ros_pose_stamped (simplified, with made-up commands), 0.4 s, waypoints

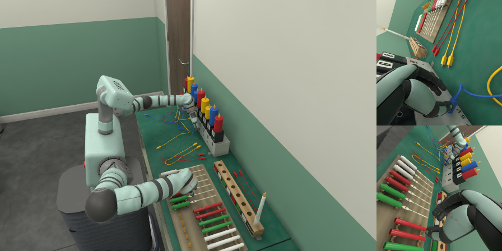R 381 -332 239, 18 -9 -98, 43 90 0, 21, tips 13 22 104, 20 56 105, 6 56 105. L 625 296 65, 29 -2 -96, 8 100 0, 21, tips 13 -23 104, 19 -56 106, 5 -56 105. Base. Camera 158 -941 1076, 25 76 -60, 95 -31 0
right_pose: {position: {x: 0.3805, y: -0.3325, z: 0.2389}, orientation: {x: 0.218, y: 0.971, z: -0.023, w: 0.096}}
right_gripper: {position: 0.0211}
right_thumb: {thumb_x: 0.0132, thumb_y: 0.0224, thumb_z: 0.1040}
right_index: {index_x: 0.0197, index_y: 0.0564, index_z: 0.1051}
right_middle: {middle_x: 0.0058, middle_y: 0.0558, middle_z: 0.1049}
left_pose: {position: {x: 0.6246, y: 0.2960, z: 0.0653}, orientation: {x: 0.039, y: 0.988, z: -0.005, w: 0.148}}
left_gripper: {position: 0.0205}
left_thumb: {thumb_x: 0.0128, thumb_y: -0.0226, thumb_z: 0.1043}
left_index: {index_x: 0.0194, index_y: -0.0556, index_z: 0.1056}
left_middle: {middle_x: 0.0051, middle_y: -0.0559, middle_z: 0.1051}
base: {forward: 0.0000, left: 0.0000, turn_left: 0.000}

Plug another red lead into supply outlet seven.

right_pose: {position: {x: 0.3803, y: -0.3326, z: 0.2388}, orientation: {x: 0.218, y: 0.971, z: -0.024, w: 0.096}}
right_thumb: {thumb_x: 0.0134, thumb_y: 0.0220, thumb_z: 0.1040}
right_index: {index_x: 0.0199, index_y: 0.0569, index_z: 0.1053}
right_middle: {middle_x: 0.0058, middle_y: 0.0557, middle_z: 0.1050}
left_pose: {position: {x: 0.5804, y: 0.1406, z: 0.0773}, orientation: {x: 0.061, y: 0.990, z: -0.048, w: 0.117}}
left_gripper: {position: 0.0207}
left_thumb: {thumb_x: 0.0126, thumb_y: -0.0224, thumb_z: 0.1043}
left_index: {index_x: 0.0194, index_y: -0.0557, index_z: 0.1056}
left_middle: {middle_x: 0.0050, middle_y: -0.0554, middle_z: 0.1044}
